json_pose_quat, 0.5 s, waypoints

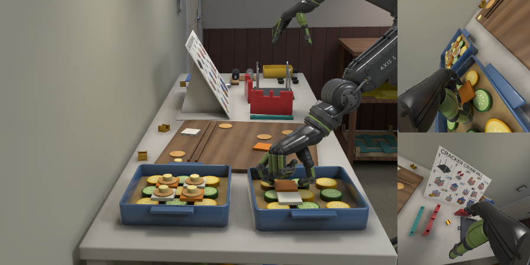R 420 71 1117, 0 0 -100, 100 0 0, 96, tips 15 -12 123, 21 106 124, 4 106 125, -13 107 122, -28 104 102. L 199 766 914, -8 24 -97, -89 -45 -4, 30, tips 15 -16 107, 16 -79 107, 6 -43 74, -10 -40 66, -22 -39 59. Base. Camera -110 1729 1367, 45 -84 -31, -88 -47 -2
{"right": {"position": [0.420, 0.071, 1.117], "rotation": [0.001, 0.707, 0.707, -0.001], "gripper": 0.096, "thumb": [0.015, -0.012, 0.123], "index": [0.021, 0.106, 0.124], "middle": [0.004, 0.106, 0.125], "ring": [-0.013, 0.107, 0.122], "little": [-0.028, 0.104, 0.102]}, "left": {"position": [0.199, 0.766, 0.914], "rotation": [0.081, -0.846, 0.518, 0.098], "gripper": 0.030, "thumb": [0.015, -0.016, 0.107], "index": [0.016, -0.079, 0.107], "middle": [0.006, -0.043, 0.074], "ring": [-0.010, -0.040, 0.066], "little": [-0.022, -0.039, 0.059]}, "base": [0.000, 0.000, 0.000]}

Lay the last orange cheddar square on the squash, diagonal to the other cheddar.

{"right": {"rotation": [0.000, 0.707, 0.707, 0.000]}, "left": {"position": [0.220, 0.729, 0.945], "rotation": [0.081, -0.844, 0.522, 0.096], "thumb": [0.015, -0.016, 0.106], "index": [0.016, -0.078, 0.107], "little": [-0.021, -0.039, 0.060]}}
